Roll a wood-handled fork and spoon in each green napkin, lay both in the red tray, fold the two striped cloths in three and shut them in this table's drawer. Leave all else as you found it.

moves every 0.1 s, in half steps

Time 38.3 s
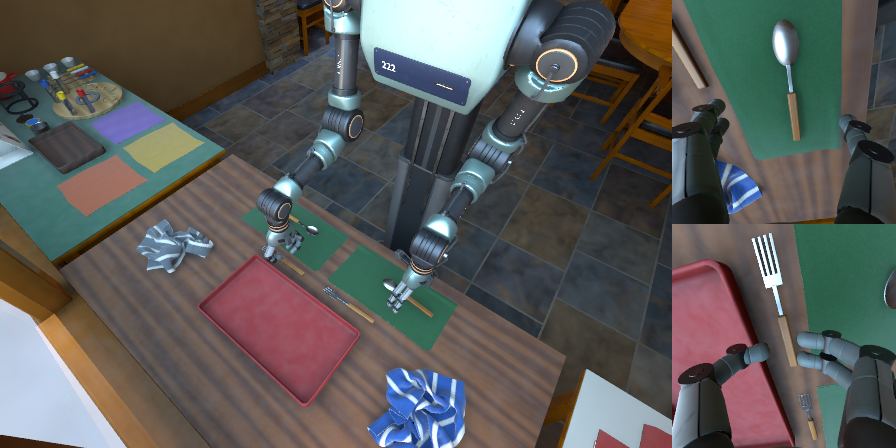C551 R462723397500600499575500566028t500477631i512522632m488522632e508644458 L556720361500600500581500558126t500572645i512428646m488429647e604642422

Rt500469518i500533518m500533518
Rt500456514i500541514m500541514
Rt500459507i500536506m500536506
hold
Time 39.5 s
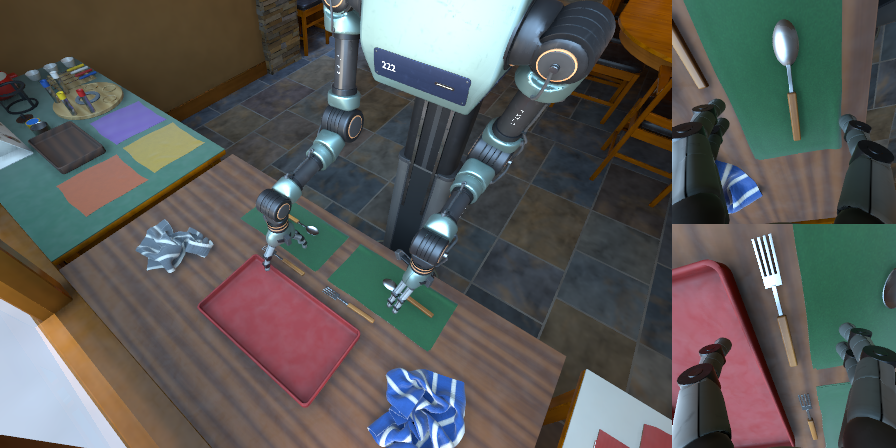C551 R462723397501600500575499566120t500431646i512568647m488568647e508644458 L556720361500600500581500558126t500572645i512428646m488429647e604642422

R501500502502500499500t500502499i500497499m500497499
Rt500503499i500496499m500496499
Rt500503500i500496500m500496500
R501498502t500503500i500495500m500495500
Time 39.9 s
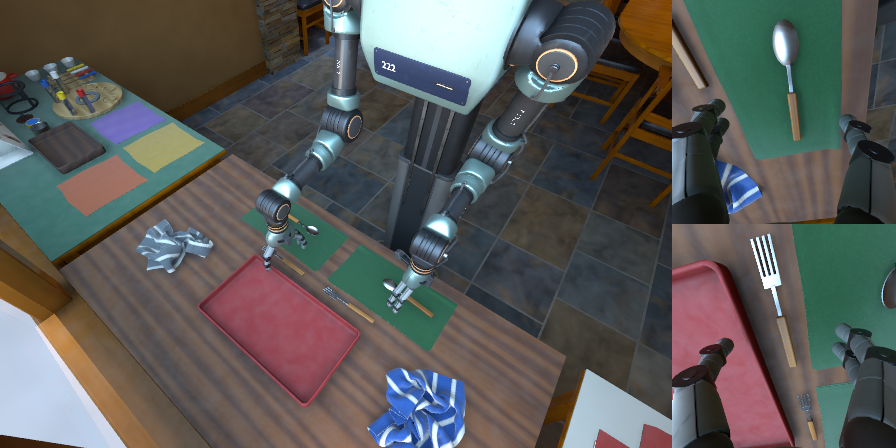C551 R462723397501600501575498566113t500434646i512564647m488563647e508644458 L556720361500600500581500558126t500572645i512428646m488429647e604642422

R501498502502500499500t500503500i500495500m500496500
Rt500503500i500495500m500495500
Rt500503500i500495500m500495500
R501500502502498499500t500509500i500495500m500495500
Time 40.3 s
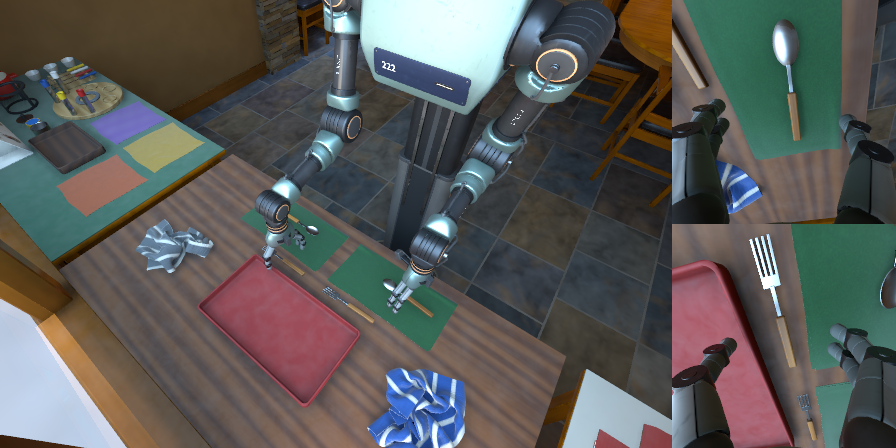C551 R462723397502600502575497566103t500438646i512558647m488558647e507644457 L556720361500600500581500558126t500572645i512428646m488429647e604642422

Rt500503500i500495500m500495500
R500500500t500509500i500495500m500495500
Rt500502500i500495500m500495500
R501500502502500499500t500509500i500495500m500495500
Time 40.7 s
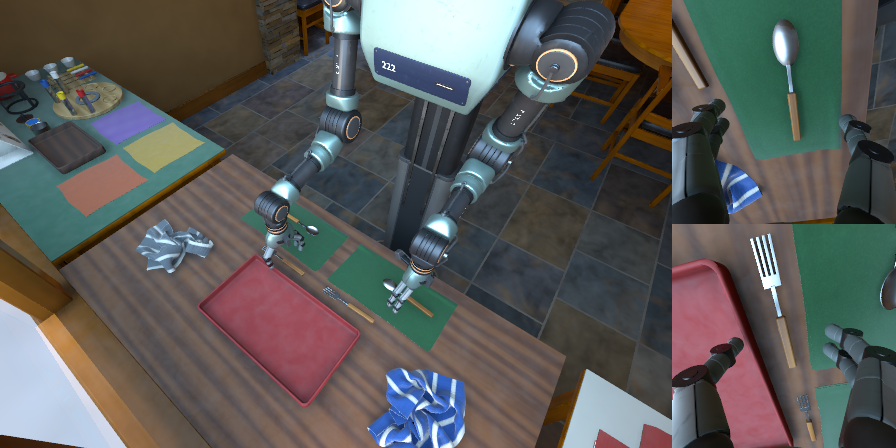C551 R462724397502600503575496567090t500445646i512552647m488552646e507644457 L556720361500600500581500558126t500572645i512428646m488429647e604642422

Rt500502500i500499500m500499500
R501500502t500502500i500496500m500496500
hold
R501502502500500497500t500508499i500495500m500495500
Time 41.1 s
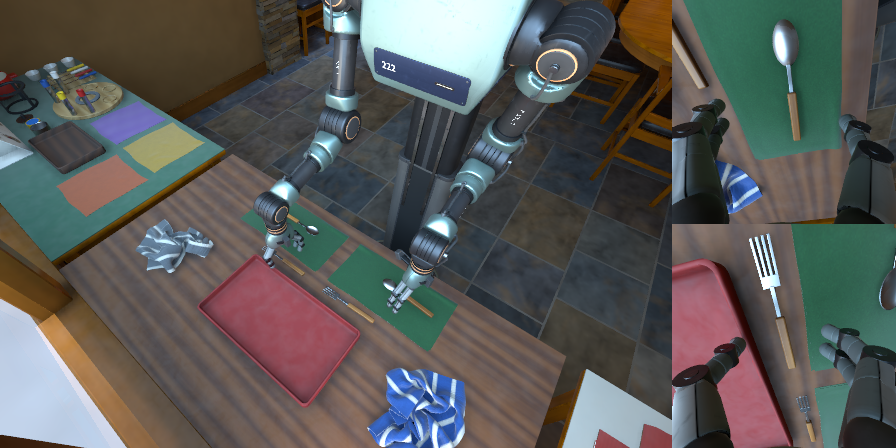C551 R462724397503600503575495567083t500448646i512548646m488548646e506644456 L556720361500600500581500558126t500572645i512428646m488429647e604642422

Rt500509499i500495500m500495500
Rt500510500i500495500m500495500
R501500502t500506500i500495500m500495500
R501502502502500499500t500506500i500495500m500495500
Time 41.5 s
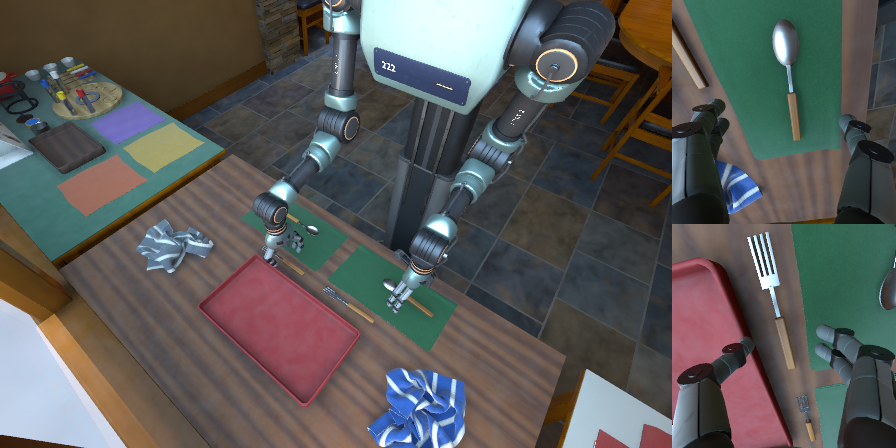C551 R462725397504600504574494567067t500459645i512543646m488543646e505644456 L556720361500600500581500558126t500572645i512428646m488429647e604642422

Ri500495500m500495500
R500500500t500504500i500495500m500495500
R500502500t500505500i500495500m500495500
R500504500i500495500m500495500
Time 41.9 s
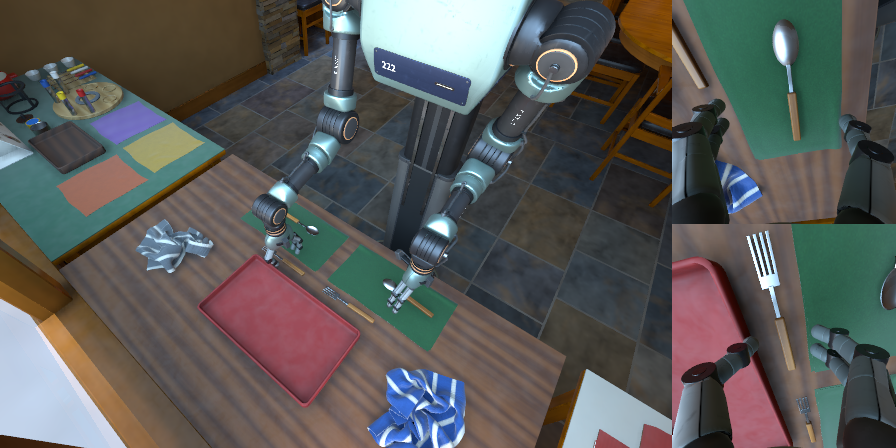C551 R462726397505600504574493566056t500464645i512537647m488537646e505643455 L556720361500600500581500558126t500572645i512428646m488429647e604642422

R501504502502498499500t500505500i500495500m500495500
R501508502t500505500i500495500m500495500
R501510502500500500500t500505500i500495500m500495500
R501514502t500505500i500495500m500495500
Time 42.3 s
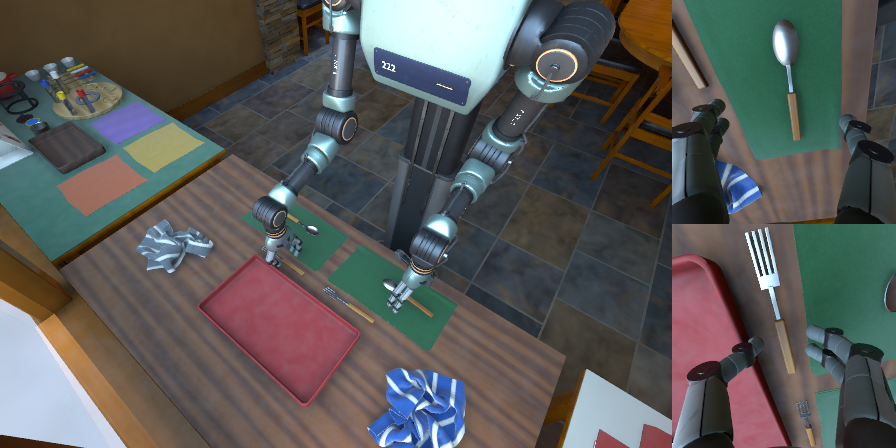C551 R462728397505600505574493567045t500469645i512532647m488532647e504643454 L556720361500600500581500558126t500572645i512428646m488429647e604642422

R501514502i500495500m500495500
R501514502t500505500i500495500m500495500
R501514502i500495500m500495500
R501512502t500501500i500499500m500499500
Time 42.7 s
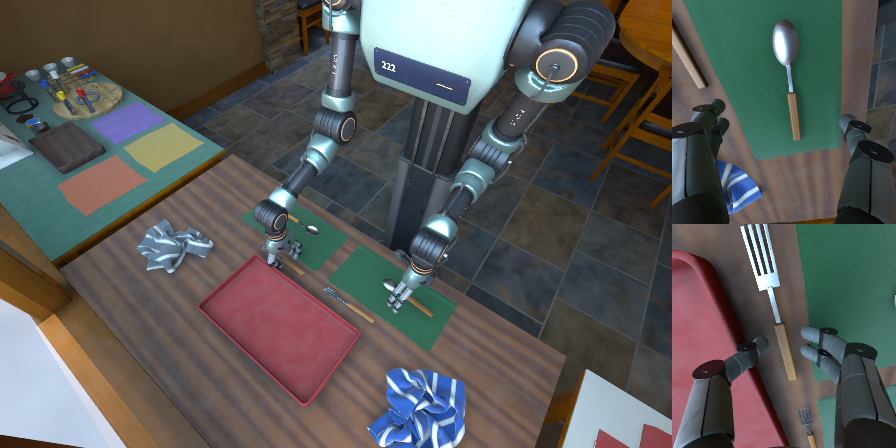C551 R462731397505600505574493567036t500474645i512527647m488527647e503643454 L556720361500600500581500558126t500572645i512428646m488429647e604642422

R500508500t500505499i500496499m500496499
R500506500t500501500i500498500m500498500
R501506502t500504499i500496499m500497499
R503506503t500507498i500494499m500494499
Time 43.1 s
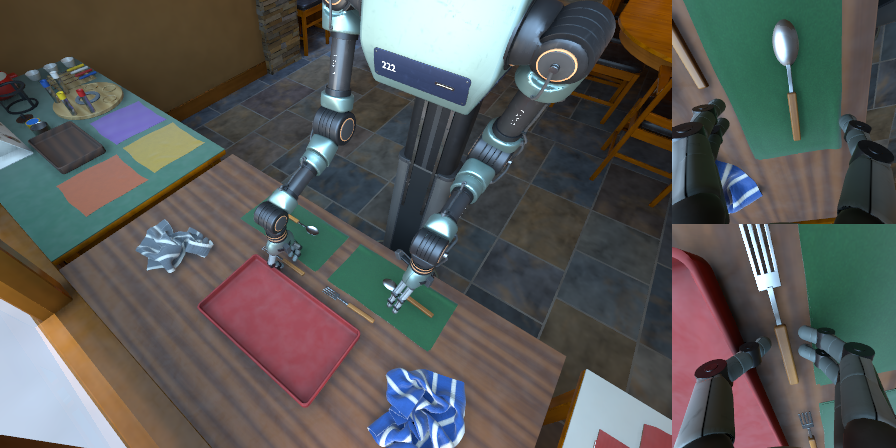C551 R462733397505600505574493567028t500478645i512523646m488523646e502643453 L556720361500600500581500558126t500572645i512428646m488429647e604642422

R501506502t500509497i500492498m500492498
R500504500t500497501i500501501m500500501
hold
Rt500492503
